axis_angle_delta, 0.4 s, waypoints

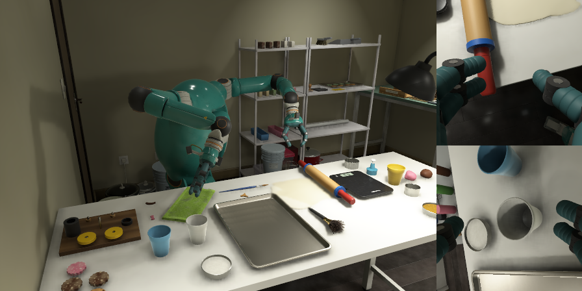R 328 -632 162, -12 -64 -76, -48 70 -52, 87, tips 0 -53 145, 12 52 146, -12 51 146. L 506 38 129, 26 -52 -82, -89 -45 0, 44, tips 0 31 146, 12 -30 146, -12 -30 147. Base. Camera 817 -1475 652, -41 85 -33, 91 42 -3

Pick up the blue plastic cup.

right position: -3.8 -4.3 -1.0; rotation: -0.15 0.68 0.72 25.4; gripper: 8.8; thumb: 0.0 0.0 0.0; index: 0.0 0.0 0.0; middle: 0.0 0.0 0.0
left position: 0.0 0.0 0.0; gripper: 4.4; thumb: 0.0 0.0 0.0; index: 0.0 0.0 0.0; middle: 0.0 -0.1 -0.1
base: 0.0 0.0 0.0
